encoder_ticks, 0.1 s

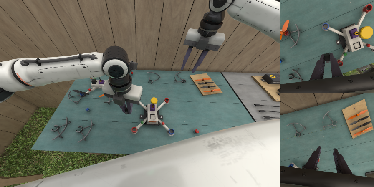R joints 96 61 -84 95 94 -102 73, 469 -350 201, 0 -1 -100, -61 -80 0, 44. L joints 87 14 -88 109 88 -92 66, 350 -3 114, 0 0 -100, -49 -87 0, 19. Torso joints 353. Base. Camera 142 -17 513, 58 -14 -80, -23 -97 0
3143,2739,1096,3133,3117,892,2873,44,3037,2206,1046,3287,3044,997,2795,19,353,0,0,2048

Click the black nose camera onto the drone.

3143,2740,1096,3133,3117,892,2873,44,3041,2086,1058,3226,3050,985,2922,9,353,0,0,2048
